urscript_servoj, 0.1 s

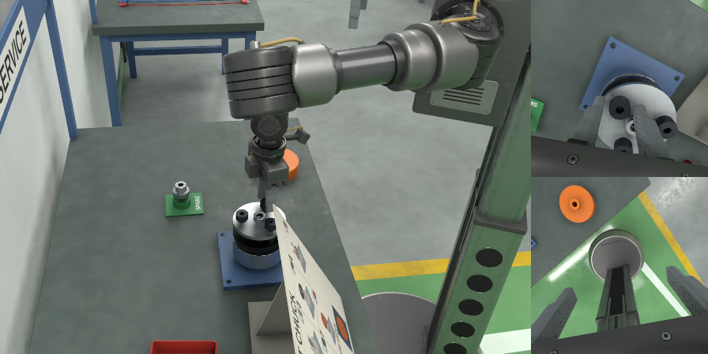R joints 115 14 -71 143 -84 35 -135, 300 -101 410, 0 0 -100, 0 -100 0, 110. L joints 98 46 -124 127 -63 -13 -155, 389 312 143, 0 0 -100, -62 79 0, 36. Torso joints 891. Base. Camera 130 1256 957, 21 -76 -61, -96 -29 3
servoj([2.0138, 0.2441, -1.2315, 2.4925, -1.4603, 0.6052, -2.3540]) # right
rq_move(0) # right
servoj([1.7020, 0.8082, -2.1704, 2.2225, -1.1049, -0.2209, -2.7112]) # left
rq_move(171) # left
set_torso([0.891])
set_base([0.000, 0.000, 0.0000])

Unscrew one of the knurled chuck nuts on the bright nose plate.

servoj([2.0134, 0.2448, -1.2317, 2.4924, -1.4605, 0.6050, -2.3549]) # right
servoj([1.7012, 0.8081, -2.1707, 2.2253, -1.1054, -0.2229, -2.7091]) # left
rq_move(255) # left
